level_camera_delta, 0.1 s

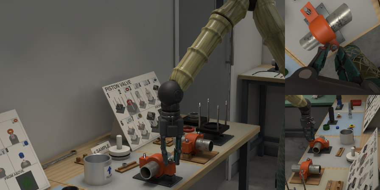R 87 586 1510, 0 100 0, 100 0 8, 26. Camera 683, 0 23 97, 100 2 0

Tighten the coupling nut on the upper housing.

R508500502500445500500
